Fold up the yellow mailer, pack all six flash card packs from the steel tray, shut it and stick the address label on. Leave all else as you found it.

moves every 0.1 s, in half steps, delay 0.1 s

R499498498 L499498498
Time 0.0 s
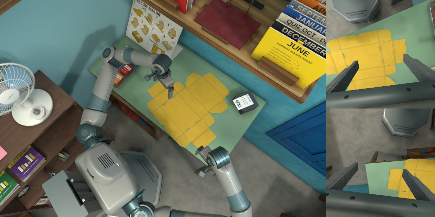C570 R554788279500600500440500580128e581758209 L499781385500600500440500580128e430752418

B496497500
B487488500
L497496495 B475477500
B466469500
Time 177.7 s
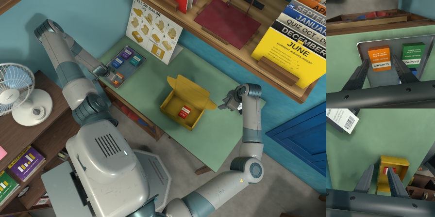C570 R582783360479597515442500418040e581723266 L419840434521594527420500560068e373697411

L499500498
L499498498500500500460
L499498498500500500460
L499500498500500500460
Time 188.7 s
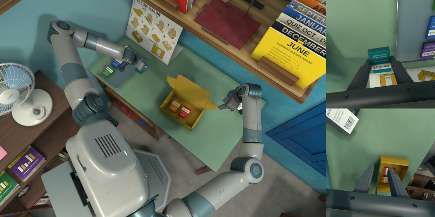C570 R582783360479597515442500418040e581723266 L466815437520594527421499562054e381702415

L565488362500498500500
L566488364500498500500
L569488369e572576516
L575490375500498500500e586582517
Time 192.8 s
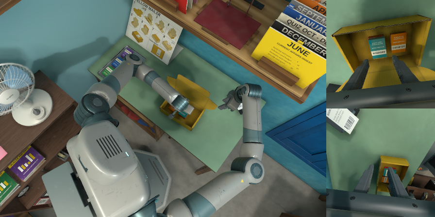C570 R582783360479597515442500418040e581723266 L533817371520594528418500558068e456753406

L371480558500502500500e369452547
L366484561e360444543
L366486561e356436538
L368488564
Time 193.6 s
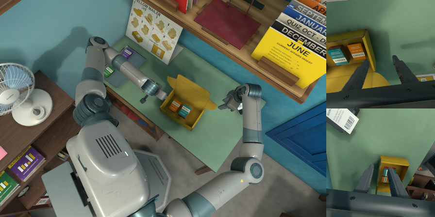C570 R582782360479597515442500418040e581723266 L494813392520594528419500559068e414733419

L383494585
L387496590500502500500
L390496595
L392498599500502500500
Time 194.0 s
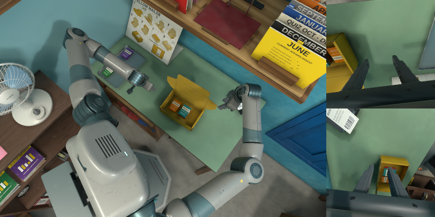C570 R582782360479597515442500418040e581723266 L476812406521594528420500560068e393717418

L395498604500502500500
L395500604
L395498604500502500500
L395498604
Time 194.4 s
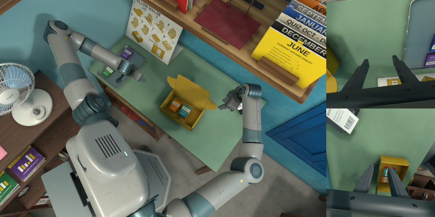C570 R582782360479597515442500418040e581723266 L459813423521594527421500561068e379700414

L396498605
L396498605500502500500e466450476
L396500605e477460482
L398504604
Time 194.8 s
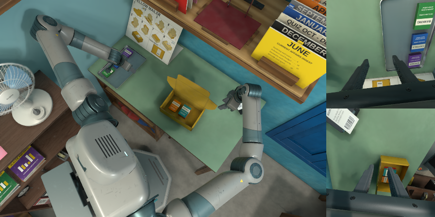C570 R582782360479597515442500418040e581723266 L444813440521594526421500562068e372689410

L397510603
L400522601503502501500
L404532596
L419542582
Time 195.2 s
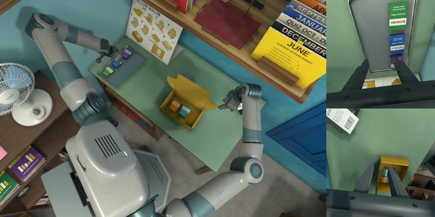C570 R582782360479597515442500418040e581723266 L428816456521594526422501562068e370684409

L436544564
L459532540
L479518520
hold
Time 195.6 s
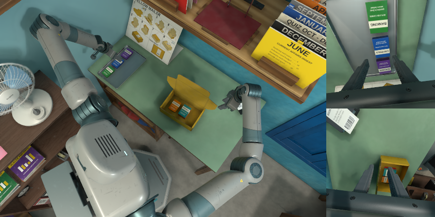C570 R582783360479597515442500418040e581723266 L419823466522594526422500563068e373688411

hold
hold
hold
L498534497
L498568497500502500500
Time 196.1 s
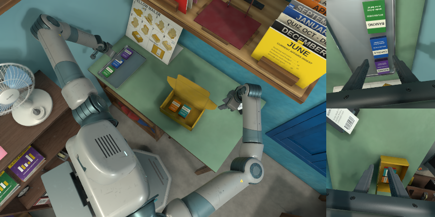C570 R582782360479597515442500418040e581723266 L418823467521594527422500563068e373689411

L497594495
L496594498
L498570497
L499542498
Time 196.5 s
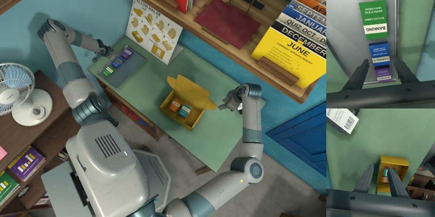C570 R582783360479597515442500418040e581723266 L418835467522594526423500563068e376699413

hold
hold
hold
L501498497500500500460
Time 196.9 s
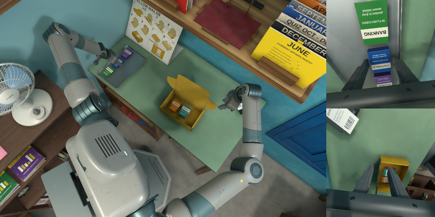C570 R582782360479597515442500418040e581723266 L418841467522594526423500563068e378703414

L501498497500500500460
L502498496500500500460
hold
L501496494500500500460
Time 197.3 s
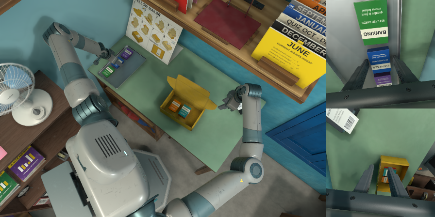C570 R582783360479597515442500418040e581723266 L418841467522594526423500563067e378704414

L500496496500500500490
L500496496500500500490
L500496496500500500490
L501490494
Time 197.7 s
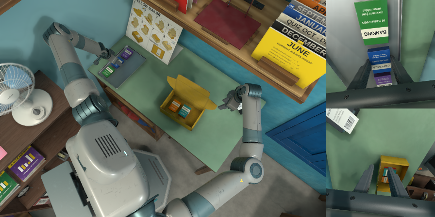C570 R582783360479597515442500418040e581723266 L418841467522594526423500563054e378704414

L505456490
L513418483
L526392470
L540388451500498500500
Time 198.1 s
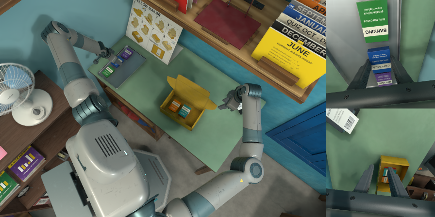C570 R582783360479597515442500418040e581723266 L418836467522594526423500563054e377699413

L560400434
L575418420
L585440409
L592458402502498499500
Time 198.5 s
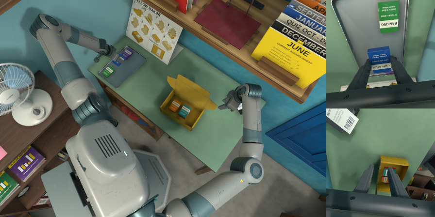C570 R582782360479597515442500418040e581723266 L426820458521594526422500563054e373687410

L596474397
L599482395
L601486394
L600488392500498500500
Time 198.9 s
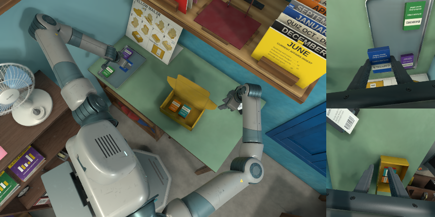C570 R582782360479597515442500418040e581723266 L440815443521594527422499562054e372687410

L600488392
L601490394
L600490392499498498500
L603490393
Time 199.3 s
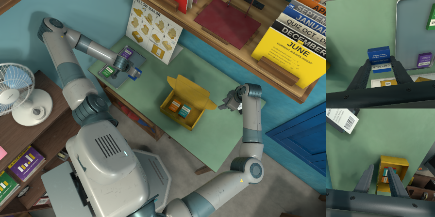C570 R582782360479597515442500418040e581723266 L456814426520594527421499561054e377696413

L601490394e577596525
L603490397502498499500e591602525
L606492402
L610492407500498500500
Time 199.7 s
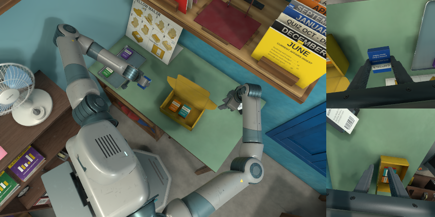C570 R582782360479597515442500418040e581723266 L472813410520594527420500560054e387711417

L613496413500498500500
L619498418
L622500423500498500500
L626502430
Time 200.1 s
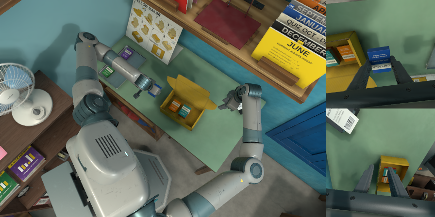C570 R582782360479597515442500418040e581723266 L489813396520594527420500560054e405728419

L628504436502496499500e649580482
L625508443
L606516455
L582524465
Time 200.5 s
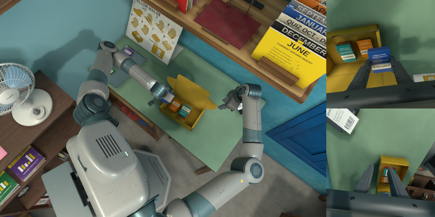C570 R582782360479597515442500418040e581723266 L509814386520594528419500558054e428741416

L549520476
hold
hold
hold
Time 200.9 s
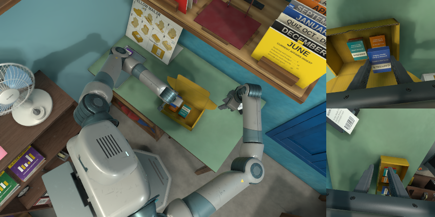C570 R582783360479597515442500418040e581723266 L519817381520594528418500558054e439747413

hold
hold
L499530498
L499560498
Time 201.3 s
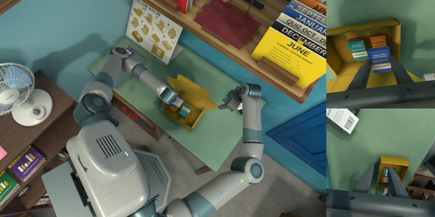C570 R582783360479597515442500418040e581723266 L520817381520594528418500558054e439747413

L498582497
L499584498500500500500e500530481
L498574497
L499558498
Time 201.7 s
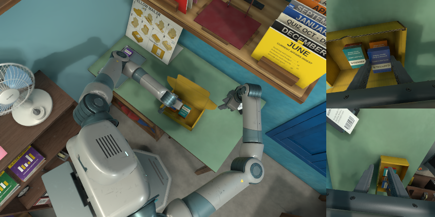C570 R582782360479597515442500418040e581723266 L520830381519594528418500558054e438752410

L500538496
L498522497500500500514
hold
L499502498
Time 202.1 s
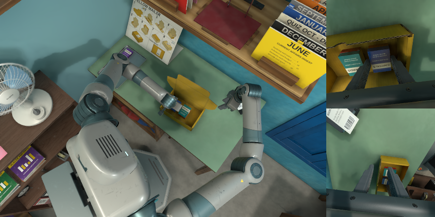C570 R582783360479597515442500418040e581723266 L520836381519594528418500558068e438754409

hold
L501492497
L499458498
L499420498
L500388500e510456527
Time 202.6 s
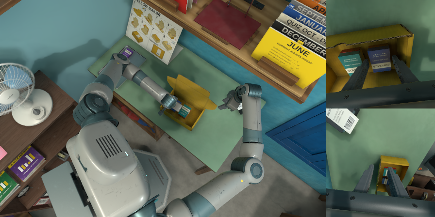C570 R582783360479597515442500418040e581723266 L520835381519594528418500558068e438754409

L493380500e506450529
L459404514e469446534
L417438529e423442535
L386464544
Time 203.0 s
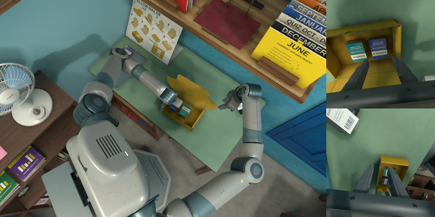C570 R582783360479597515442500418040e581723266 L518818382520594528418500558068e437747413

L372476552
L373480561500502500500
L379484567
L387488576
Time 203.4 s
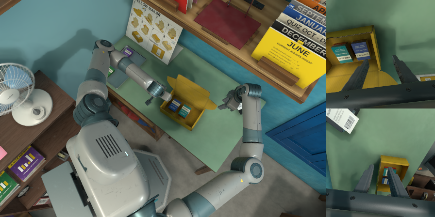C570 R582782360479597515442500418040e581723266 L500814390520594528418500558068e418736418

L393490582
L400492593
L406494602
L412496612500502500500
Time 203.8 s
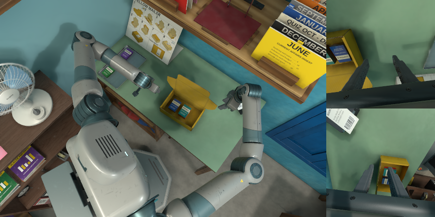C570 R582782360479597515442500418040e581723266 L483813403520594528419500559068e398721419

L418496618
L420498621
L424498623
L424498623
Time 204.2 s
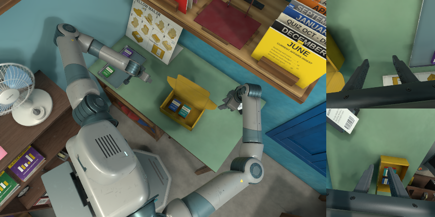C570 R582782360479597515442500418040e581723266 L470813421520594527419500559068e384707416

L425498625
L425498625
L424498623
L422498624502502499500
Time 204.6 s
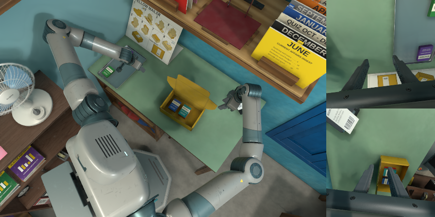C570 R582782360479597515442500418040e581723266 L459813441520594527420500559068e378698414

L422500624
L425504625
L426510622
L428522619
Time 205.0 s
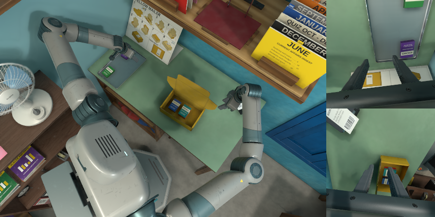C570 R582782360479597515442500418040e581723266 L447814461521594527420501560068e376694413

L432532614
L442542596
L454544574
L471534544
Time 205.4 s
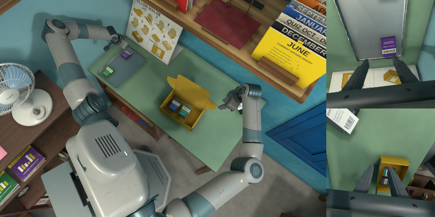C570 R582783360479597515442500418040e581723266 L437818480521594527420501560068e378699414

hold
hold
hold
L499498498501502502500
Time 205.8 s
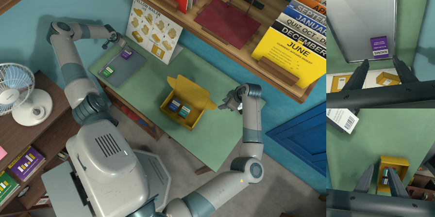C570 R582783360479597515442500418040e581723266 L434823486521594527420500560068e381703415

hold
hold
hold
L501532497
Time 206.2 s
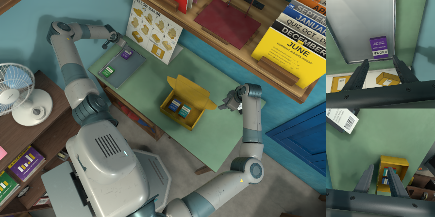C570 R582783360479597515442500418040e581723266 L433823486521594527421500561068e381703415

L500566496
L500594496500498500500e541570509
L498594497e544570510
L499570498
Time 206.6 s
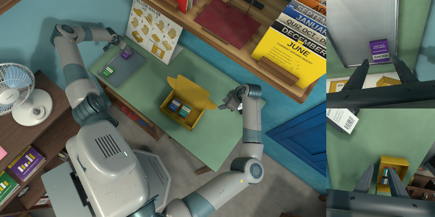C570 R582782360479597515442500418040e581723266 L434831486521594527421500561068e384709416

L499540498
hold
hold
hold
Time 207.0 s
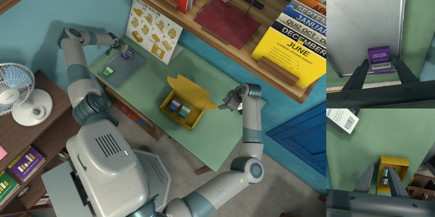C570 R582783360479597515442500418040e582723266 L433840486520594527420500560068e388715417

L501498497500500500460
L501498497500500500460
L501498497500500500460
L501498497500500500490
